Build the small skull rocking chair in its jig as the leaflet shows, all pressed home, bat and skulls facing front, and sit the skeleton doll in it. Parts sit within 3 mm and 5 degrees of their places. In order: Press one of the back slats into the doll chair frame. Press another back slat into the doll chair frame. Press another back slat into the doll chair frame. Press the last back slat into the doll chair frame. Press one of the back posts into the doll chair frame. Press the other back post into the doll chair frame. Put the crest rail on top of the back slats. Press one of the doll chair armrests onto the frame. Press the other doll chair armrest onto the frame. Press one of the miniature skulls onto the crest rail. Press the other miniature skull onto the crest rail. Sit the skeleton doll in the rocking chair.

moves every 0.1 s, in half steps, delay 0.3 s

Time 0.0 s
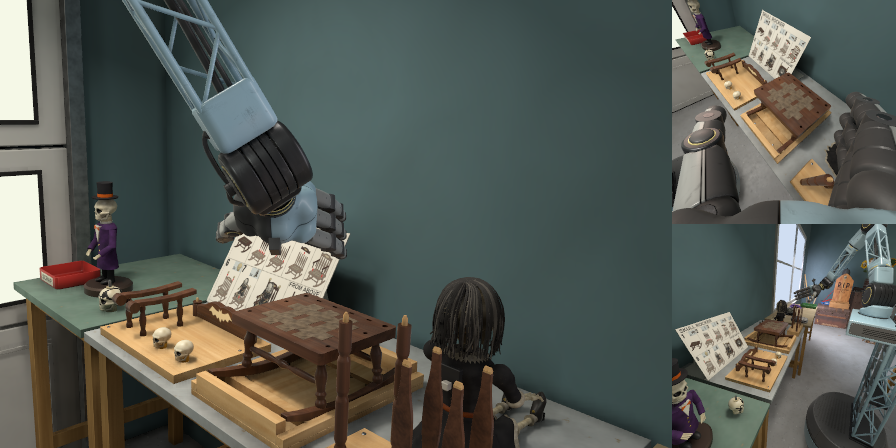C513 R482559486500548588600496502152t500408676i530590678m500590678r470590678e413433418

hold
Ri500503499r500503499
Ri500513494r500513494
Ri500520490r500520490
Ri500528483r500528483
Ri500522485r500522485
Ri500512491r500512491
Ri500506495r500506495
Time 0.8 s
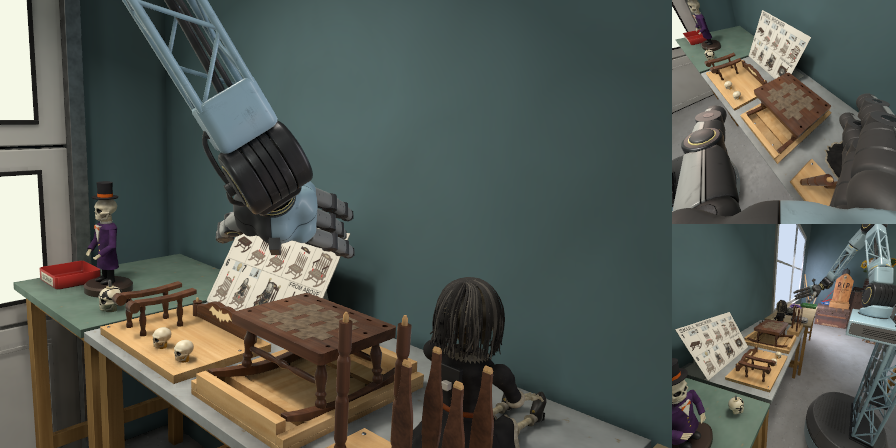C513 R482559486500548588600496502152t500408676i530610668m500590678r470610668e413433418

Ri500503497r500503497
hold
R500498500t500504500m500497500
R500496500t500507500m500493500
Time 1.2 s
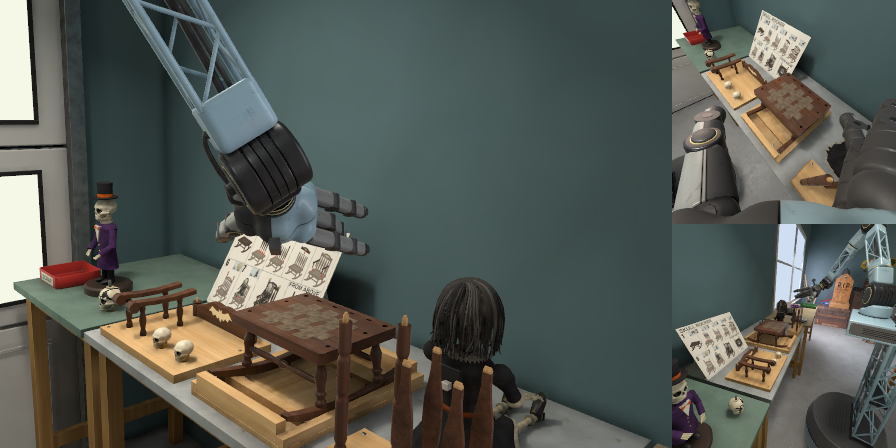C513 R482559486500548588600496502152t500407676i530623659m500590678r470623659e413433418

Rt500510500m500490500
Rt500510499m500490499
Rt500510499m500490499
Rt500508500m500490500
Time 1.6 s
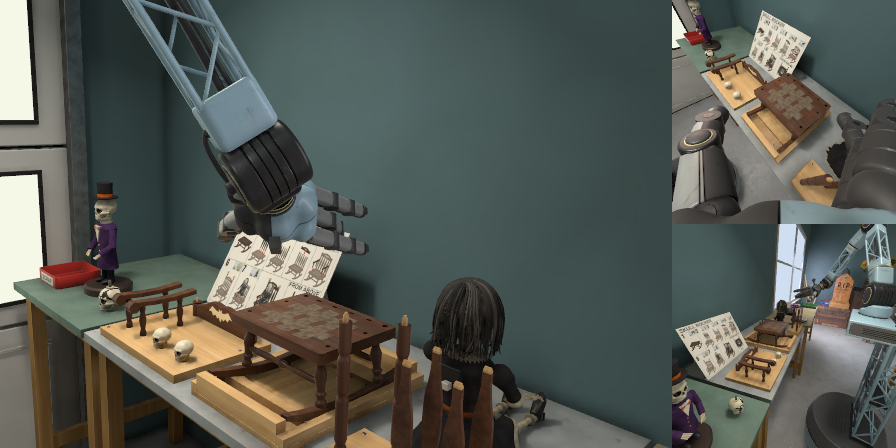C513 R482558486500548588600496502145t500414676i530621660m500583679r470621660e412433419

Rt500507500m500490500
Rt500506500m500489500
Rt500507500m500489500
R506502500498502499500t500507500m500489500
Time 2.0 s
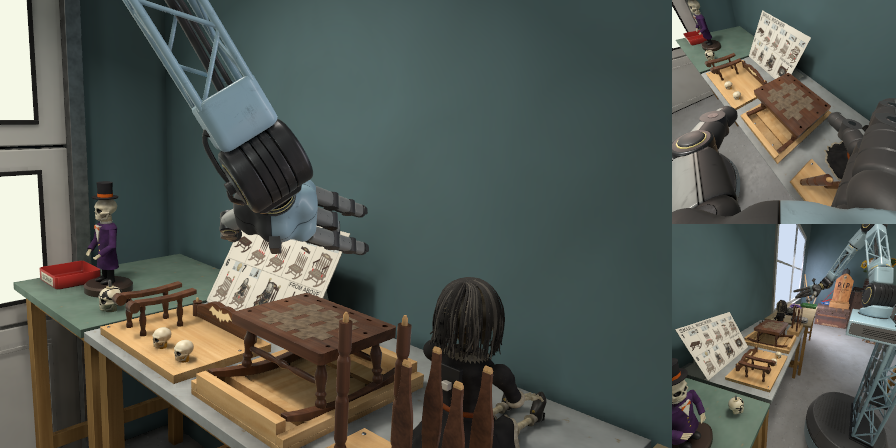C513 R482558486500548588600496502122t500425676i530621660m500570678r470621660e412433419

R513504499496506501500t500508499m500488500
R521506500495508503500t500508500m500488500
R527508499493512502500t500509500m500488500
R536512498491516502500t500509500m500489500
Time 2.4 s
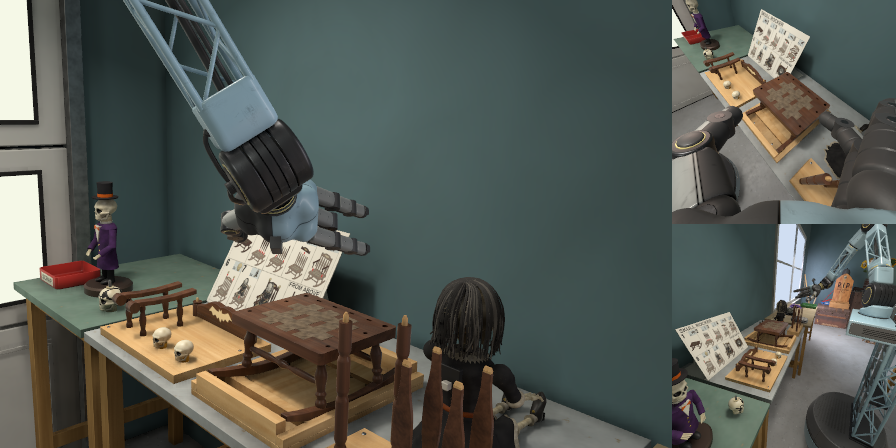C513 R483559485502549587600496500101t500432676i530621660m500556678r470621660e412433419

R542512497489518501500t500509500m500489500
R549512495489522503500t500509500m500488500
R556512493486526504500t500509500m500488500
R561512490486530504500t500510500m500488500
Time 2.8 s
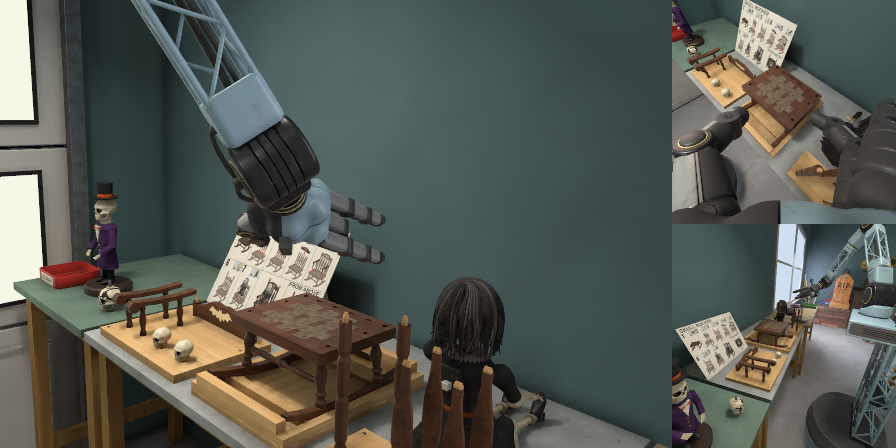C513 R491561485510554583599498490078t500442676i530621660m500543678r470621660e413433421

R565512489485532502500t500511500m500488500e504492530
R571510483485534502500t500512500m500489500e503492534
R574506479485538502500t500512500m500495500e501492534
R574504475485542502500t500512500m500496500e500492531
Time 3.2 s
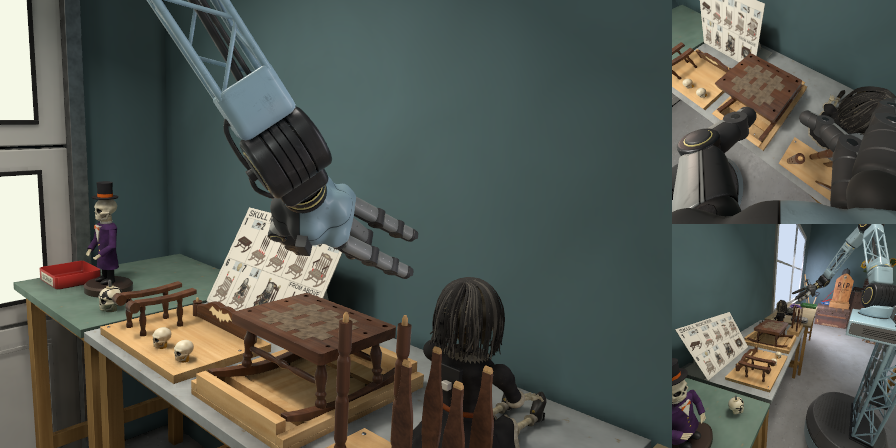C513 R505565483524562574595499470053t500452676i530621660m500528678r470621660e415432426

R572500473487544503500t500512500e499492533
R573496469487546503500t500512500
R572492464487548501500t500502499m500496499
R568486459487550501500t500510497i500501499m500483494r500501499
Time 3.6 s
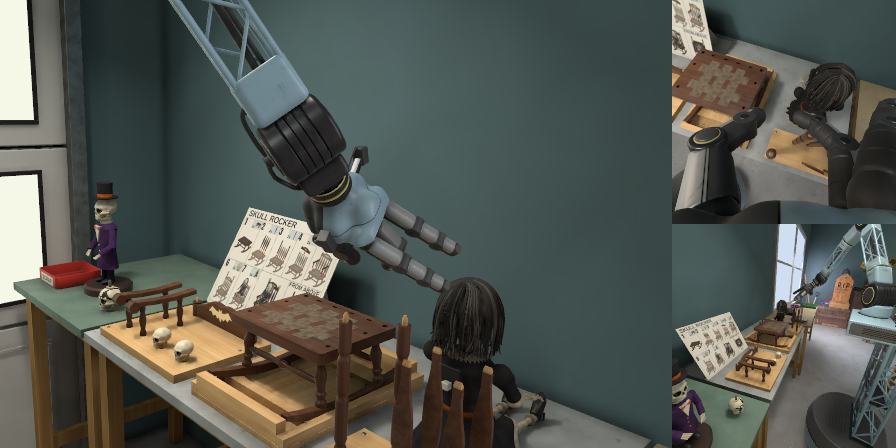C513 R521566477542570558583497444033t500466676i530621660m500522678r470621660e415431433

R562482457490552499500t500503500i500504497m500501500r500504497e495490538
R558476458492554498500t500504500m500505501
R550472456492554498500t500500501m500507503
R542468454492554498500t500502500m500504501
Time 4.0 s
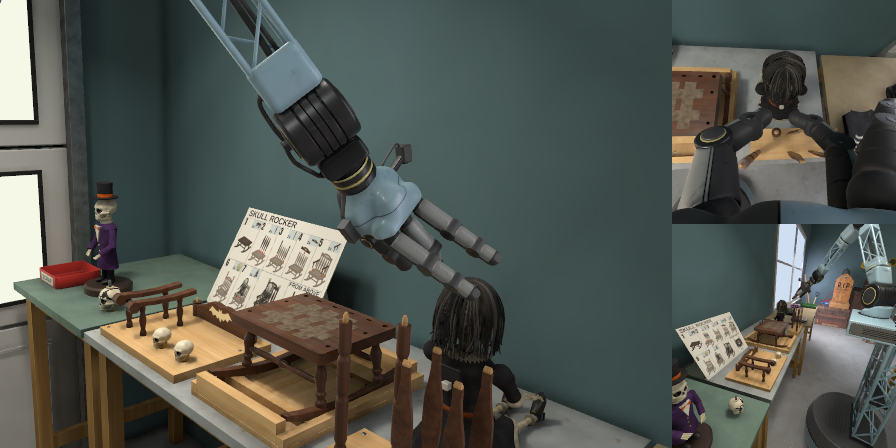C513 R536564468558574534557493418014t500475675i530621661m500512675r470621661e415429440

R535464456495554496500
R529460456497552495500t500502500m500501500e492492535
R523458457497552495500e492492537
R515458463498550493500
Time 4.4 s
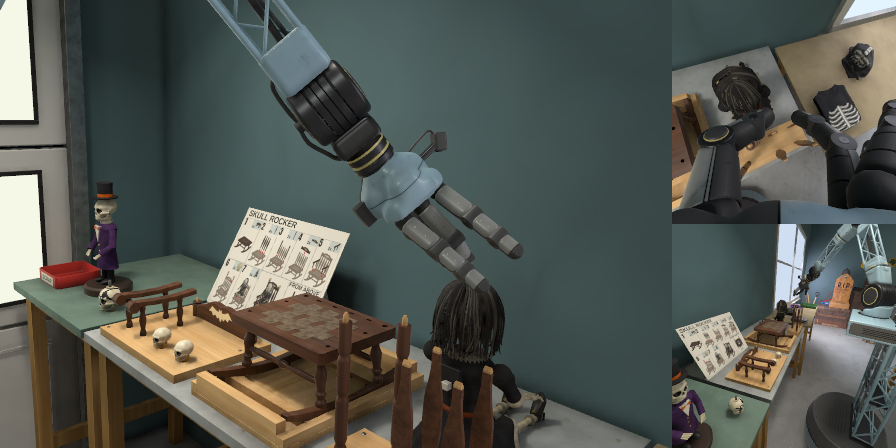C513 R546558458567574506521489403022t500476675i530624657m500521678r470624657e414428446

R505460466498548493500
R499460468498546493500
R494460471500544494500e491494531
R491462474500542492500
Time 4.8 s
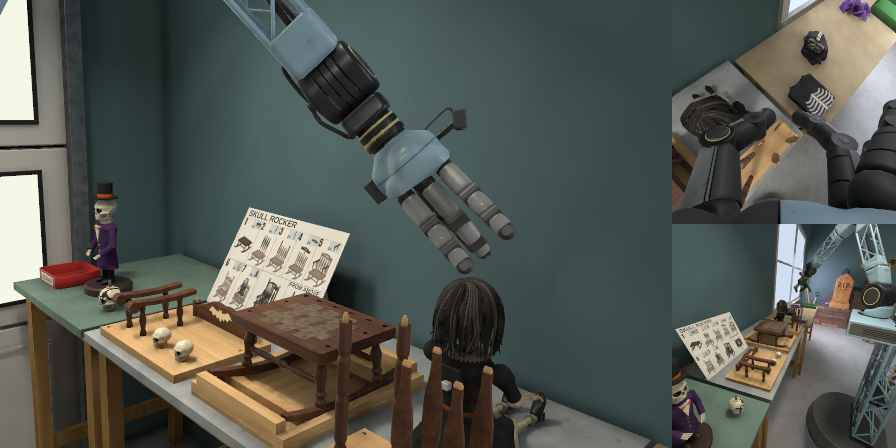C513 R549549448567571481484488402021t500477675i530625657m500521678r470625657e413426453

R487464480500540492500
R482468482500536494500
R481470486500532494500
R480474488500530494500e493498523
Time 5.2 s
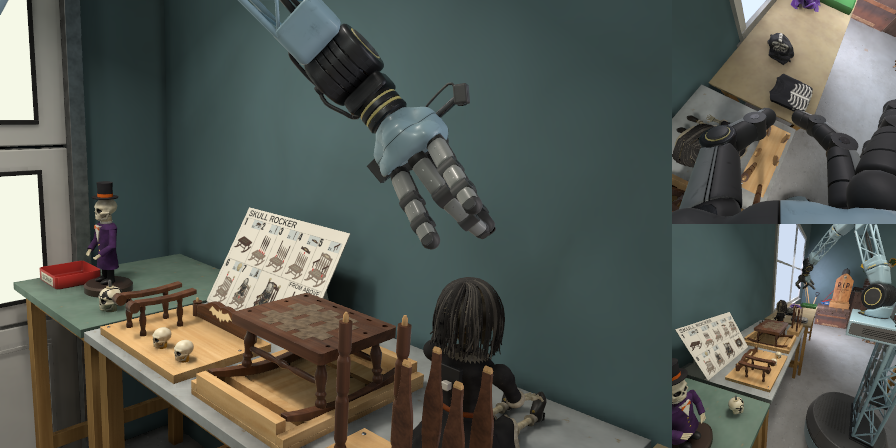C513 R547541442562568461454491411021t500477675i530625657m500521678r470625657e411425459

R482476491499526496500e494498521
R483480493501522496500e496498515
R485482494501520496500
R487486496499516498500
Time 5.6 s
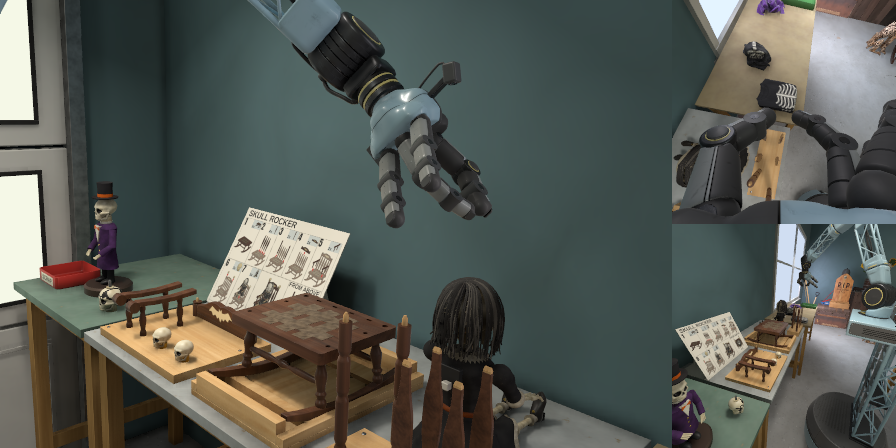C513 R542535439555565448436494424021t500477675i530625657m500521678r470625657e409425462

R490490499499512498500
R494494498
R496496499500504500500
hold
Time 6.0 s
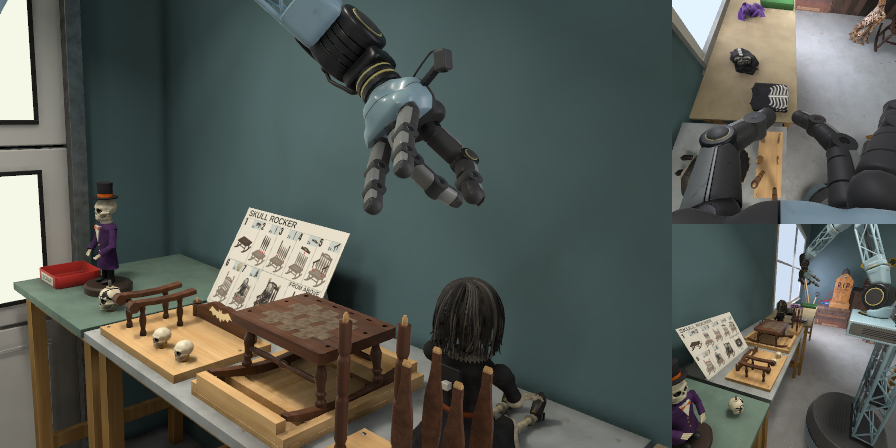C513 R539532439550564442427496432021t500477675i530625657m500521678r470625657e408424464

R500500500500500500500
R500500500
hold
R500508500
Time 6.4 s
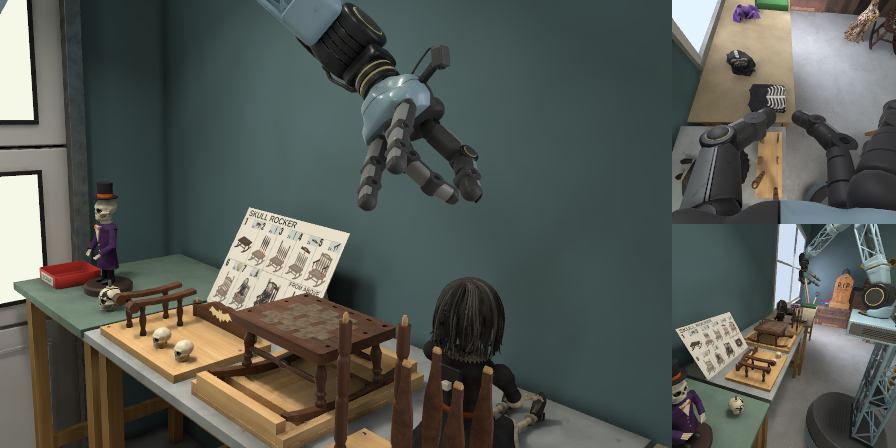C513 R539531438549564441426496433021t500477675i530625657m500521678r470625657e408424464

R502528499
R505552495
R508578494
R508596494
